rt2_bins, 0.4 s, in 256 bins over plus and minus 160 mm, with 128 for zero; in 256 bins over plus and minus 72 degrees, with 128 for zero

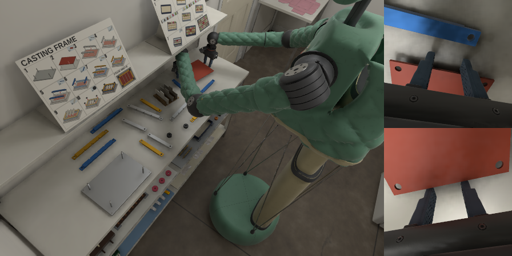R 764 -423 843, 1 6 -100, 98 -18 0, 39. L 817 -158 842, -1 -6 -100, 98 -19 0, 41. Base. Camera 75 1009 2027, 28 -56 -78, -82 -57 12

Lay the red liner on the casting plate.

0 129 133 128 128 128 128 164 127 123 128 128 128 128 161 128 128 128
